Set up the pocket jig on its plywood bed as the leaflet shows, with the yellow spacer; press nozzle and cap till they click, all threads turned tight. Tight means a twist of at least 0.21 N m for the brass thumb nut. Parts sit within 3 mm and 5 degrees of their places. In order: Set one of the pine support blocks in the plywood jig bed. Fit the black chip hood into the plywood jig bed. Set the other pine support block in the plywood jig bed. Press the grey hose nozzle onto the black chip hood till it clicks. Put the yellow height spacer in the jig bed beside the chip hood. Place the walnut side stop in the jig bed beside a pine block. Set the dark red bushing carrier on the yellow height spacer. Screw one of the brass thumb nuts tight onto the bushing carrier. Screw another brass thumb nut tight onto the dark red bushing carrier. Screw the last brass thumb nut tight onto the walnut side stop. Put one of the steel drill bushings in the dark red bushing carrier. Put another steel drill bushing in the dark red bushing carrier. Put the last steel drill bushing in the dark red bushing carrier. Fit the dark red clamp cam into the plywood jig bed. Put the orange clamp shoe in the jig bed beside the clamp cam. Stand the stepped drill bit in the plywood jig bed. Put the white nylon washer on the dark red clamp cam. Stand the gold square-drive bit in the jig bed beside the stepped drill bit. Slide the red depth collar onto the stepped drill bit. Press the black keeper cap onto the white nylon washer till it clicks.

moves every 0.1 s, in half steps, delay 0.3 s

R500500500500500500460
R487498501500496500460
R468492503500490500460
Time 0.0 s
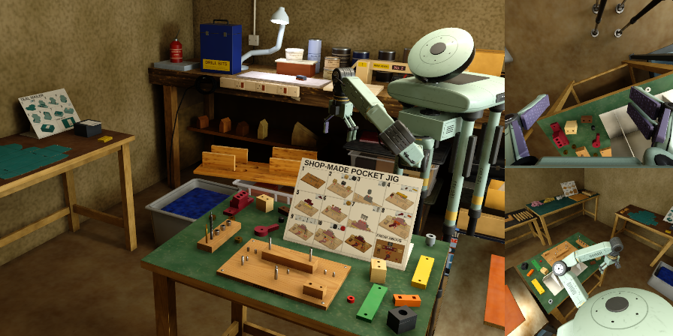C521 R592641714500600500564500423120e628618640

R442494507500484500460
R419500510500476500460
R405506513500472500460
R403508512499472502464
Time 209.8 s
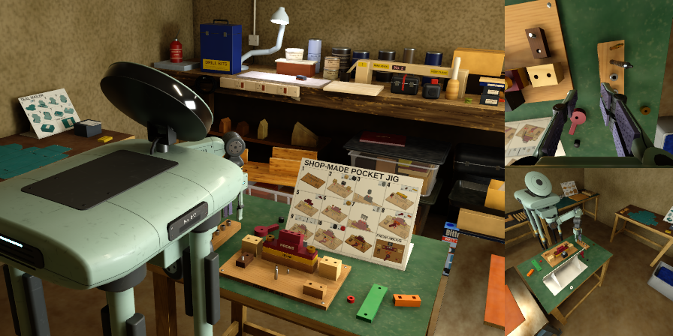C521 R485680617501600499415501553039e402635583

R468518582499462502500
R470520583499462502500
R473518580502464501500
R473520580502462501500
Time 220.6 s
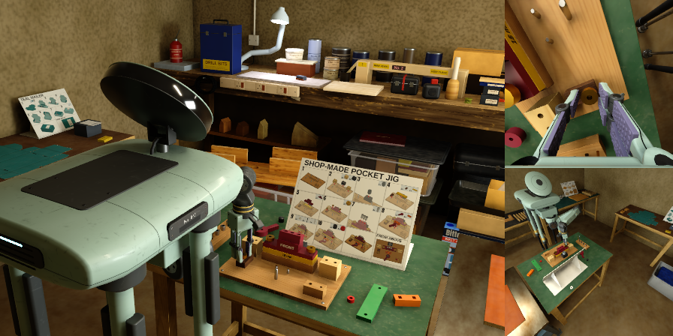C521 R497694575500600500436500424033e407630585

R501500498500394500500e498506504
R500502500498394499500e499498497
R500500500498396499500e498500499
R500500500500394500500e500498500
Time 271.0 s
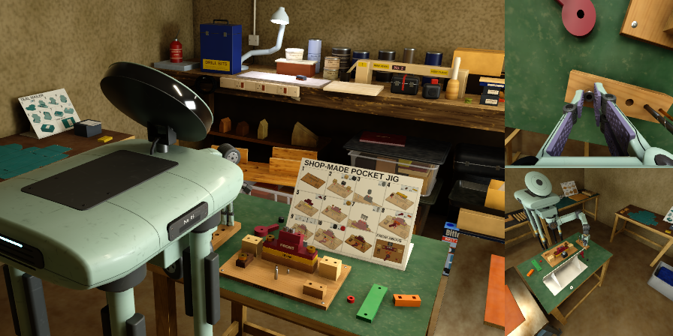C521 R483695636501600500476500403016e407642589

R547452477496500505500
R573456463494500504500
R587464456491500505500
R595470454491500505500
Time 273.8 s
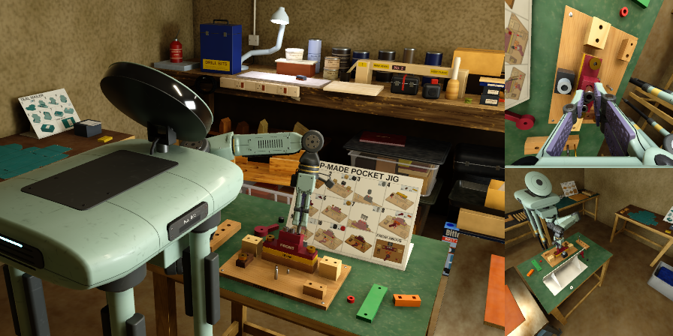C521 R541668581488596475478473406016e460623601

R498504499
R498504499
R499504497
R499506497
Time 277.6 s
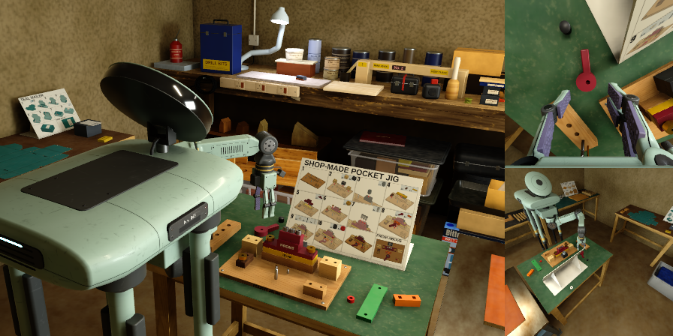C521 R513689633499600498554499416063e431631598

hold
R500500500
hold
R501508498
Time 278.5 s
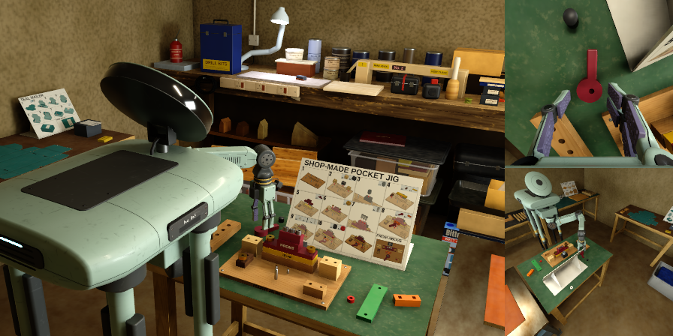C521 R513699633500600500558500419063e429634599

R500514500
hold
R500500500
R500500500500500500460
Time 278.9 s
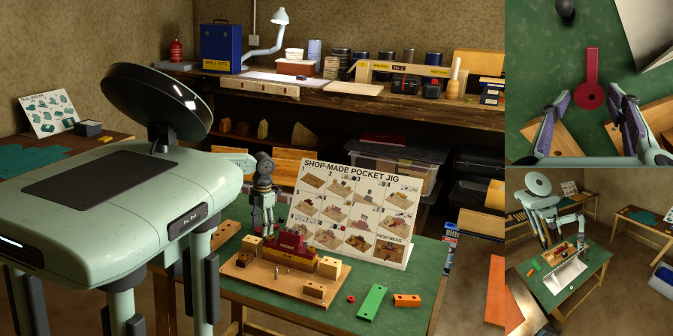C521 R513704633500600500558500418063e429637600

R500500500500500500460
R500500500500500500460
R500500500500500500460
R500500500500500500460
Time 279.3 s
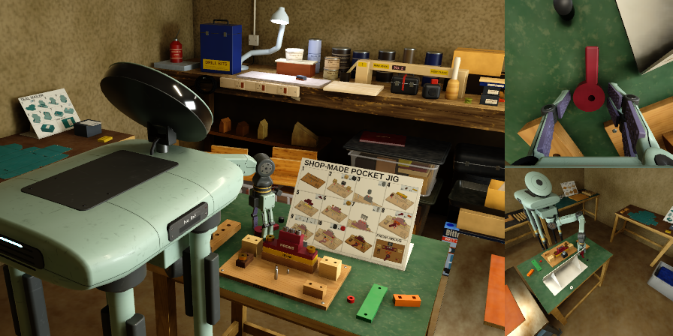C521 R513704633500600500558500418059e429637600

R500500500500500500490
R500500500500500500490
R500500500500500500490
R500496500
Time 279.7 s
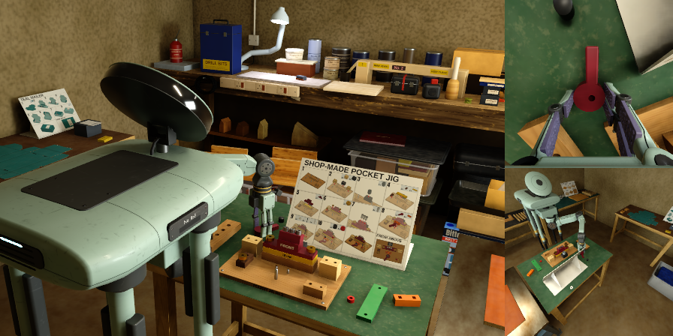C521 R513704633500600500558500418048e429637600

R500474500
R500446500500502500500
R500418500500506500500
R500400500500512500500
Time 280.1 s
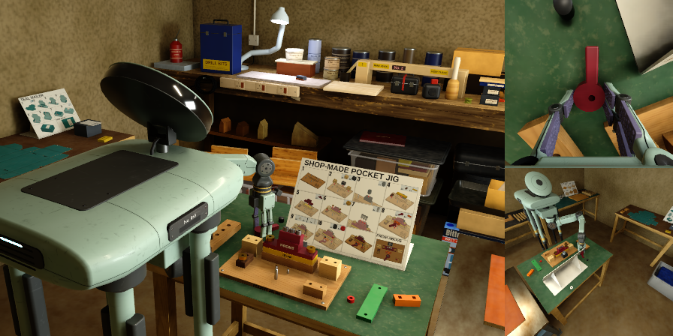C521 R513703633500600500558500418048e429636599

R502392496500520500500
R501392487500526500500
R504410467500532500500
R508428447500536500500
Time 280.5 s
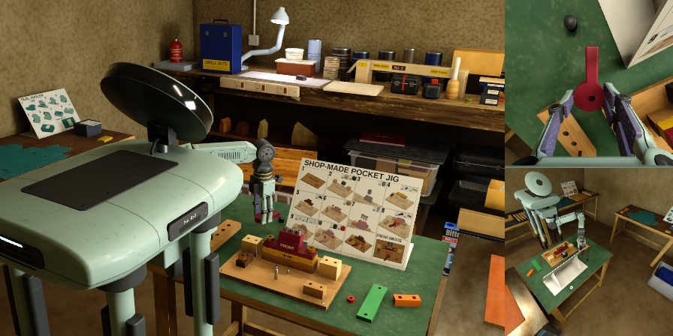C521 R513685633500600500552500415048e430627597

R511452435499538502500
R510476432499536502500
R510490432498538499500
R507498435498538499500
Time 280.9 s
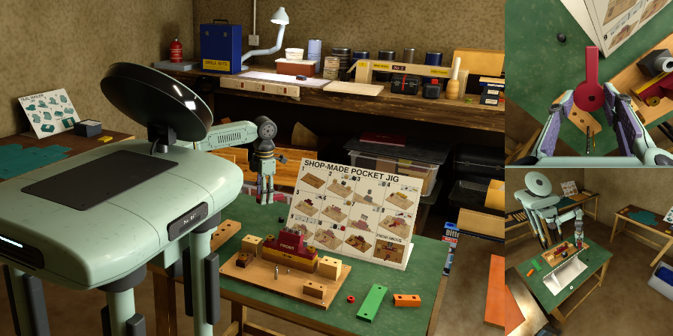C521 R514666624501600501530500405048e430621594

R508500438497538501500
R508500442499538502500
R508500447500536500500
R507500449498536499500
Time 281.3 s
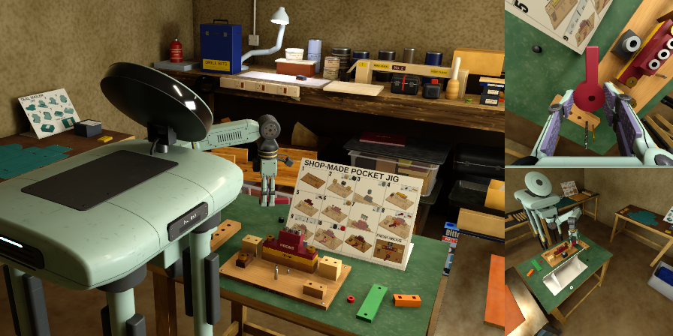C521 R516664610500600500502500400048e429621594

R507500450498538499500
R508500453498538499500
R507500455500538500500
R507500455500538500500
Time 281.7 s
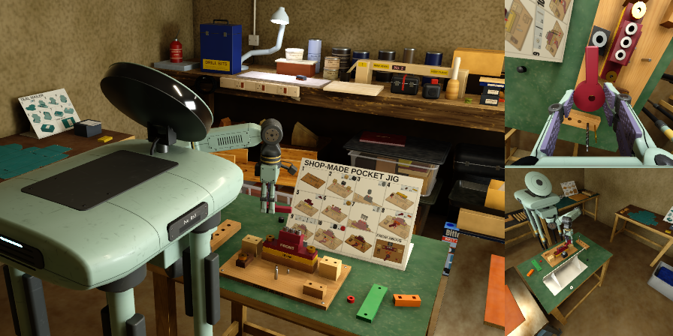C521 R518664597500600500470500404048e430623595

R506500457500536500500
R505500459499536502500
R506500461499536502500
R506500461498538499500
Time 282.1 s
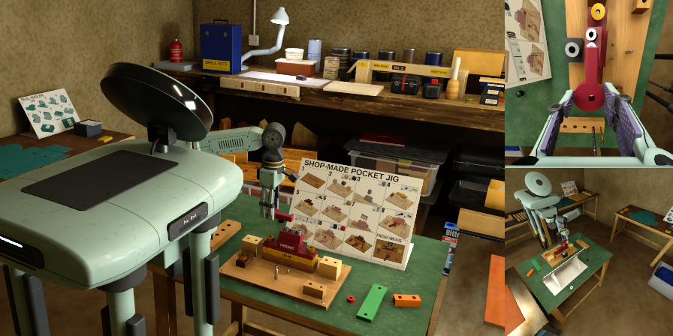C521 R519664588500600500448500415048e432625597

R505498463498538499500
R505500463500538500500
R505500463500538500500
R505500465500536500500
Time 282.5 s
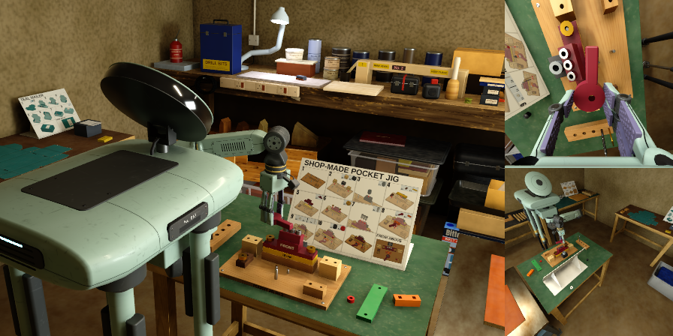C521 R520664580500600500426500433048e436627599

R504502467498536499500
R506502467498538499500
R506504467500538500500e520500504
R504508467499536502500e511480496
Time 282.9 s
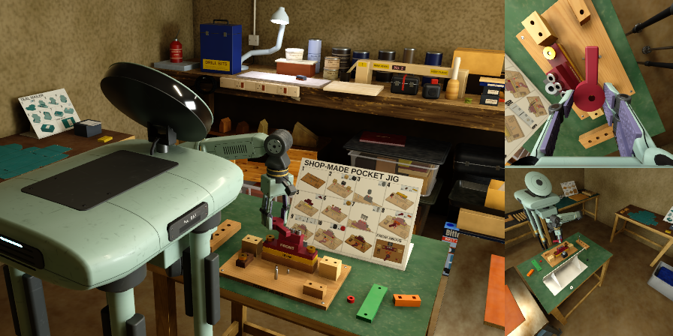C521 R522664572500600500410500456048e441630601

R502510470499536502500e510488498
R503512473500536500500e517506505
R504516476498536499500e521522512
R504520476498538499500e521524512
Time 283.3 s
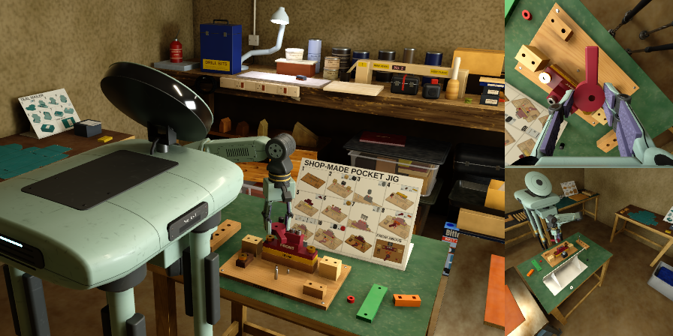C521 R523666564500600500401500487048e444628601

R503522479500538500500e515512506
R503524484500536500500e503494499
R501524487500536500500e502500501
R500526489500538500500e508518508
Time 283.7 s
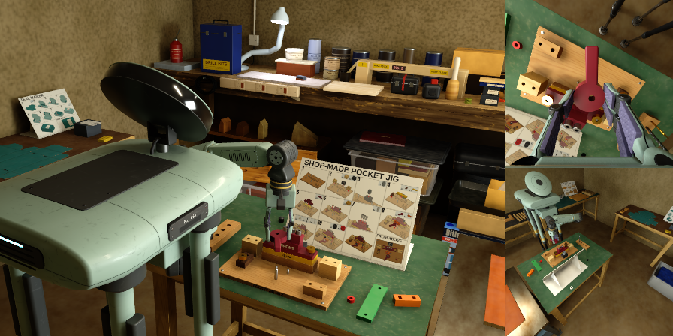C521 R523670559500600500401500515048e448632603

R501528492498538499500
R502526495500536500500e504514506
R500526496501538498500e495498498
R500526496501538498500e496504500
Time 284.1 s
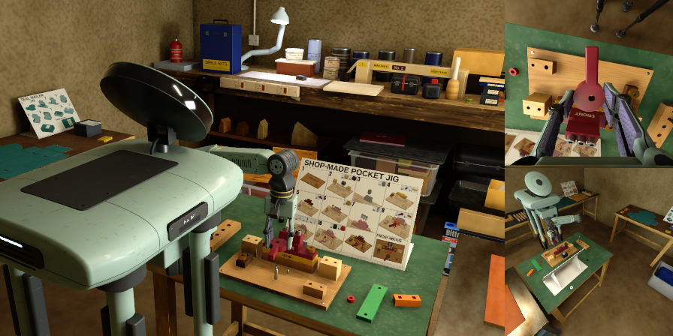C521 R524676557500600499409500542048e450635604

R501526498500536500500
R500526500500536500500
R500524500500534500500
R500520500500528500500
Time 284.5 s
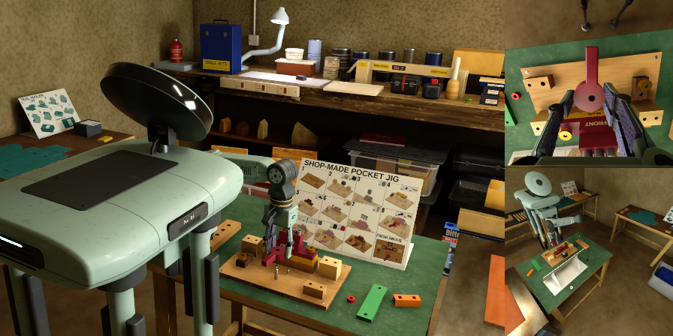C521 R524682556500600500424500565048e450637605

R497524501500518500500
R495526502500508500500
R495516502
hold
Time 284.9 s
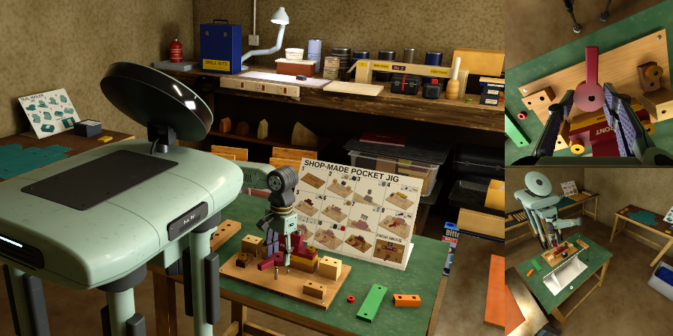C521 R524686556500600500439500579048e451643606

hold
hold
R501504498
R502508496502502501500
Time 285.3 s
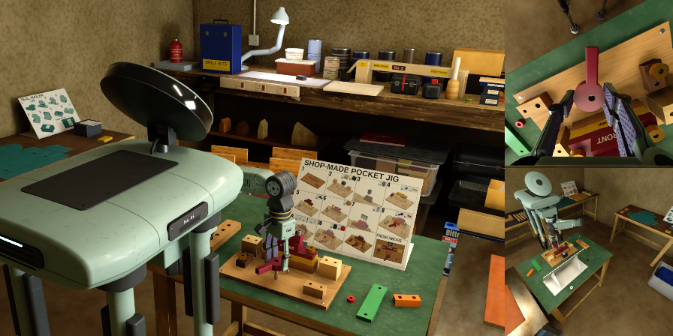C521 R523689556500600500440500580048e450644607

R501508498
R501506498
R501504498499500502500
hold
R502502501
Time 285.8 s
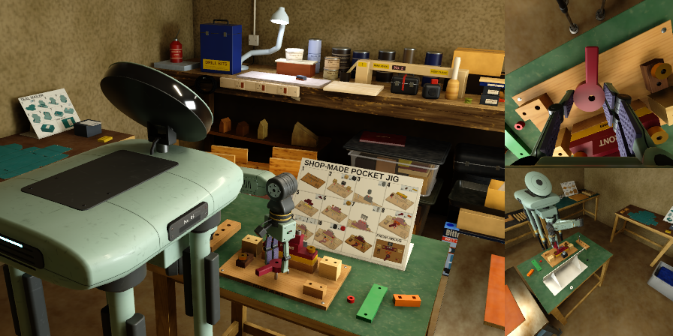C521 R523690556500600500441499581048e451645607

R500504500
R500504500
R500506500
R500510500
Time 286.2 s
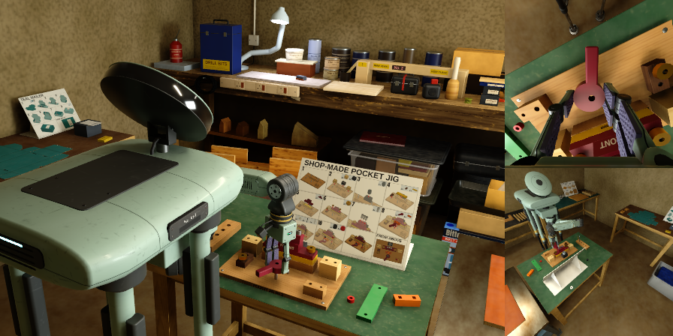C521 R524691556499600500441499581048e451645607

R500514500
R501516498
R501518498
R501520498
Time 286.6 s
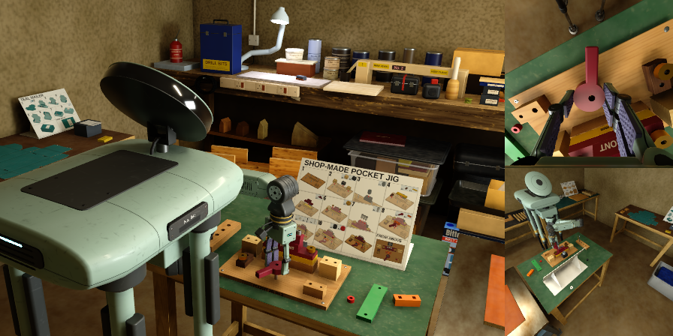C521 R523693556499600500441499581048e451646607

R501520498
R501522498
R501522498
R501514498
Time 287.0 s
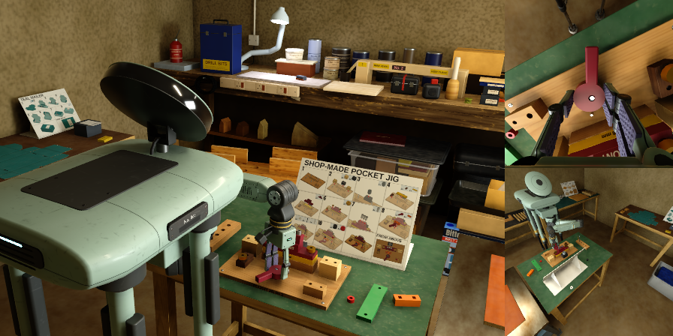C521 R523697556499600500441499581048e451648607

hold
hold
R501502498500500500510
R501502498500500500508
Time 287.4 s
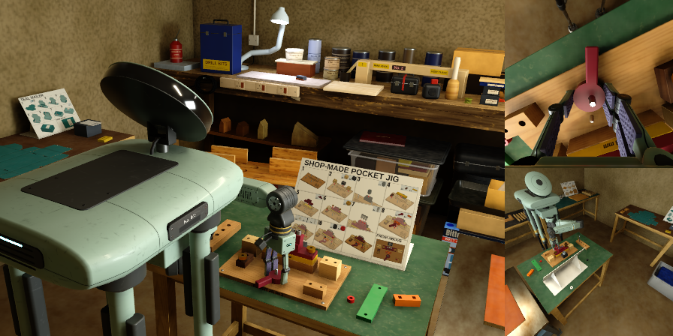C521 R523700556499600500441499581048e451649607

hold
hold
R499486502
R500464500
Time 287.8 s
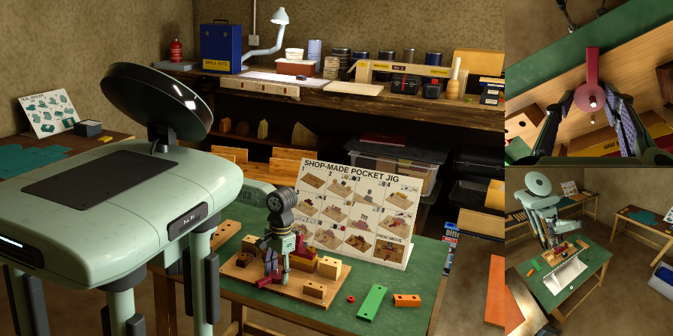C521 R524701555499600500441499581056e451649607

R504436500500496500529
R510412498500488500500
R525406493500482500500
R550418487500478500500
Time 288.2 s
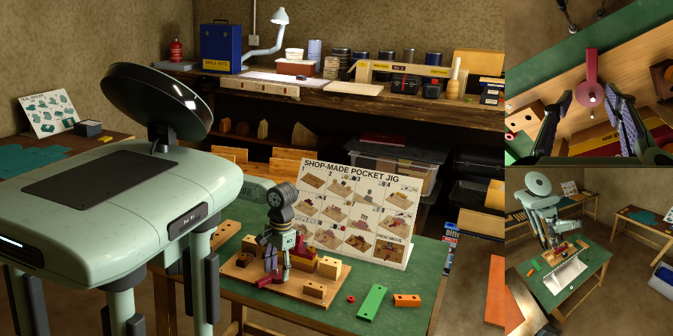C521 R524693556499600500440499580056e451646607

R575440483500476500500
R594466476500476500500
R602486473500476500500
R604496474501476498500
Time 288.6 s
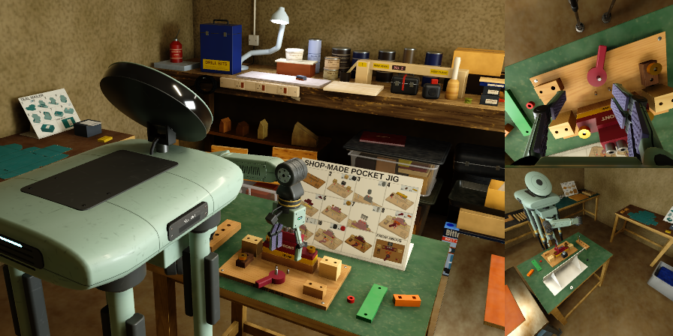C521 R536675553499600500427499568085e462633604

R604500474499476497500
R604502474499476497500
R605502474501476498500
R605502474501476498500
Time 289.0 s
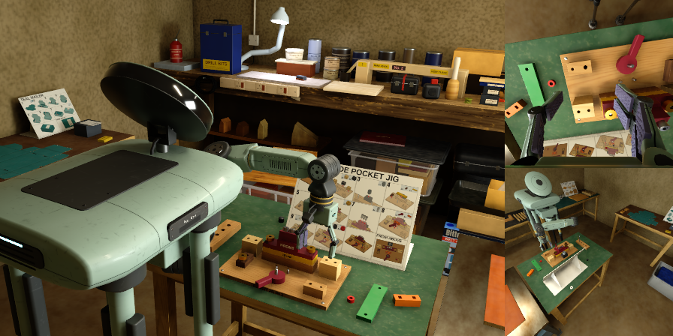C521 R558674547499600499416499554085e483626599

R606500473501476498500e589506456
R604500474502476496500e590520455
R604504474502476496500
R604504474501476498500
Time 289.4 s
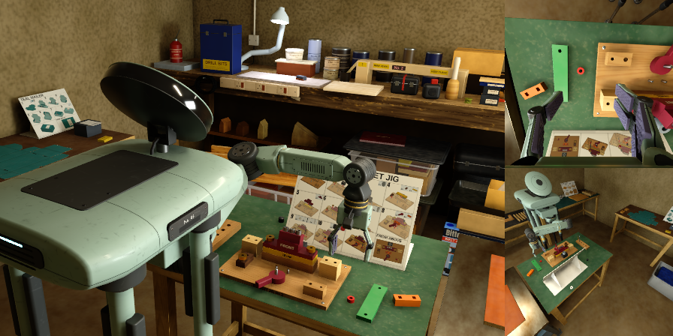C521 R578673542499600500408499540085e503625589

R605512474501476498500
R601528475501476498500
R583552480502476496500
R561578485502476496500
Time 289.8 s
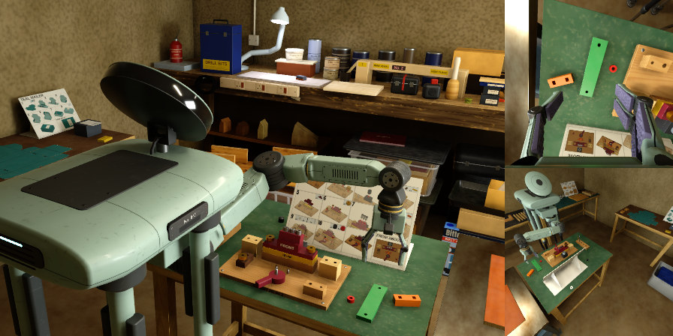C521 R600674536499600500403499523085e522628576

R536584494501480498500
R516572498499488497500
R504546502499494497500
R499522502
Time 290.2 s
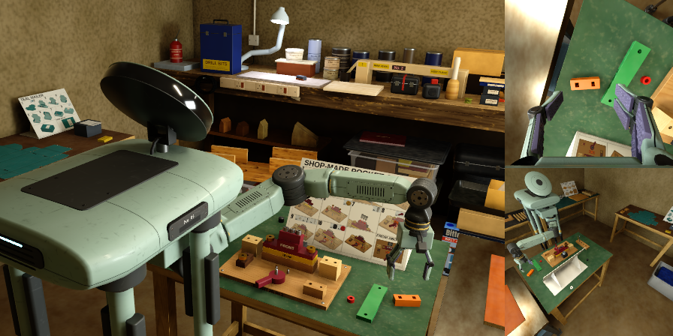C521 R614690532499600500400499506085e532635568

hold
hold
hold
R500514500502500501500
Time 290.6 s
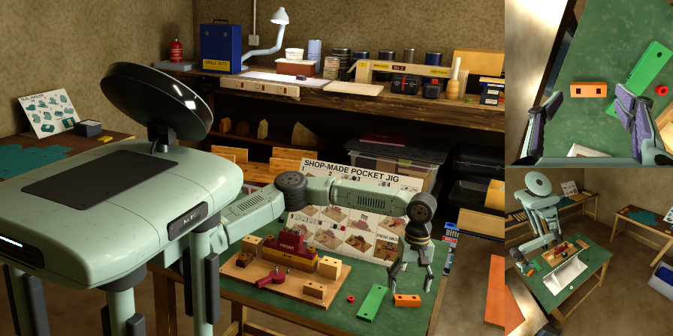C521 R614694532500600499400500504085e532638569

R500528500
R501538498
R500536500
R500530500
R499520502
